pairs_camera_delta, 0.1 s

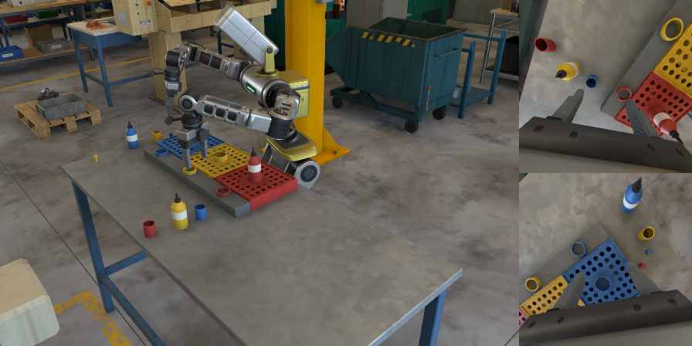R -392 -283 2022, -18 90 40, -28 -44 85, 76. L -213 -46 1588, 4 88 47, 54 -42 73, 75. Base. Camera 904, -4 -88 -47

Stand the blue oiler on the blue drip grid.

R: position x=-44 y=-3 z=+18 rotation rx=+0.0 ry=+0.9 rz=+0.0 | L: position x=+0 y=+0 z=+0
